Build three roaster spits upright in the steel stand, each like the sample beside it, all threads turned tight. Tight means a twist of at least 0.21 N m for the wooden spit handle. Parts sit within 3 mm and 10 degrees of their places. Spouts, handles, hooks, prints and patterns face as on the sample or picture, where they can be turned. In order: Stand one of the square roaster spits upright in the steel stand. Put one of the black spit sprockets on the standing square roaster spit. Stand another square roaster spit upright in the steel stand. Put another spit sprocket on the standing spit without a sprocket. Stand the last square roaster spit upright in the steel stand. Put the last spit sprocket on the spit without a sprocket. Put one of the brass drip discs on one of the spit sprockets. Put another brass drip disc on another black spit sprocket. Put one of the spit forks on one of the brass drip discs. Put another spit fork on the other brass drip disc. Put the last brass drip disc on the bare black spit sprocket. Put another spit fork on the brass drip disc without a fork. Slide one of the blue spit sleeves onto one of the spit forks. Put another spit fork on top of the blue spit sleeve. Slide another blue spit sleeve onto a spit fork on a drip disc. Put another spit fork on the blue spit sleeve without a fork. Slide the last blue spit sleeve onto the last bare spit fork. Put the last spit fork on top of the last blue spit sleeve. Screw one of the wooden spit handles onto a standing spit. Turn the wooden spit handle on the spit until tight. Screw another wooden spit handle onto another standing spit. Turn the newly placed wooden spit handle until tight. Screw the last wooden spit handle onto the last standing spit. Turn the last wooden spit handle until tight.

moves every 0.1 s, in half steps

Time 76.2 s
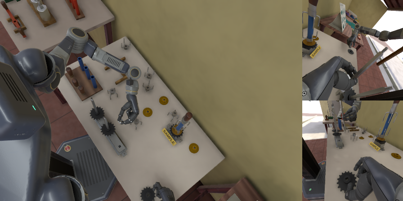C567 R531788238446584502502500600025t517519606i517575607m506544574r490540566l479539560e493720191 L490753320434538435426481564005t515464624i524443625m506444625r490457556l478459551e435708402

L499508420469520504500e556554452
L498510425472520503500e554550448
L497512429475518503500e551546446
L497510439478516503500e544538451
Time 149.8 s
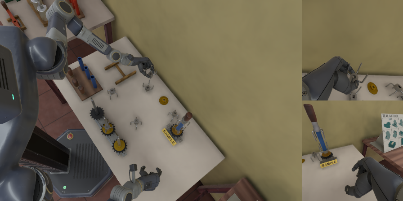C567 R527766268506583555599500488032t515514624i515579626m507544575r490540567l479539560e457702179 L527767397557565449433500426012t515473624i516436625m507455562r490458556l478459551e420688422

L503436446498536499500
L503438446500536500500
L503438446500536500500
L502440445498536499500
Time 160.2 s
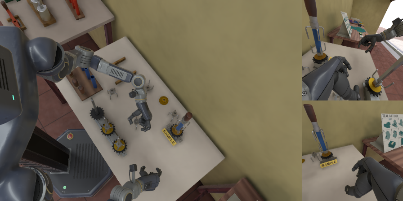C567 R527766268506583555599500488032t515514624i515579626m507544575r490540567l479539560e457702179 L509765319458567438415496553030t516486611i516424608m506457574r490460566l479461559e439731396

L519488535504464501500t500495493i500503498e463496512
L521488536504464501500t500498497
L519490535506464502500t500499499i500502499
L519492535505464504500t500496499i500503499m501500498r500500499l500500499
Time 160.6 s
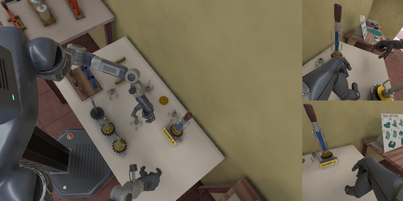C567 R527766268506583555599500488032t515514624i515579626m507544575r490540567l479539560e457702179 L515763326476568431404493527025t516481606i516425607m506457574r490460566l479461559e431731398

L519492535505464504500t500499500i500501500m501500500r499500500l500500501
L519494535506464502500r500500501
L519496535506464502500i500499501m500500501r500500501l500500501
L520496533506464502500
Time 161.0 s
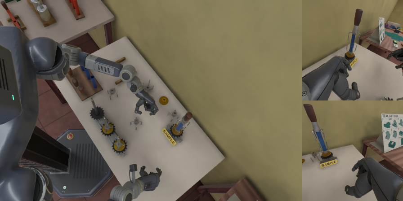C567 R527766268506583555599500488032t515514624i515579626m507544575r490540567l479539560e457702179 L520762334494571430400490499024t516481606i516426608m507457574r490460566l479461560e424731398

L521496534506464502500
L521498536504464501500
L520498533504464501500
L520500533506464502500
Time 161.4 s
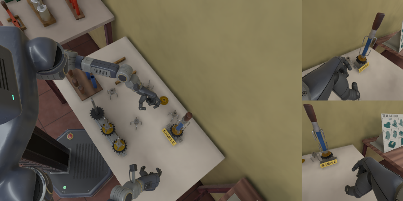C567 R527766268506583555599500488032t515514624i515579626m507544575r490540567l479539560e457702179 L526762342512573433405489472024t516481606i517426608m506457574r490460566l479461560e420734393

L520500533506462502500
L518504530506462502500
L518506530506464502500
L518508530506464502500e507526453
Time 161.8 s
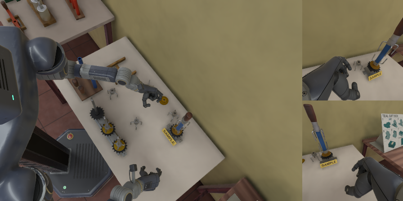C567 R527766268507583555599500488032t515514624i515579626m507544575r490540567l479539560e457702179 L531763349529576441417489446024t516481606i517426608m506457574r490460566l479461560e419741383

L517510528506464502500e510524450
L516512525506464502500e512524445
L516514525506464502500
L514518525506464502500
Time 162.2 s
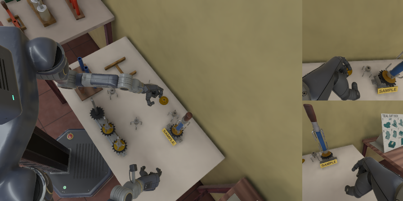C567 R527766268507583555599500488032t515514624i515579626m507544575r490540567l479539560e457702179 L536766356542578454435490424024t516481606i517426608m506457574r490460566l479461560e421746372

L515520523506462502500
L514522520506462502500
L512524519506464502500
L514526520506464502500
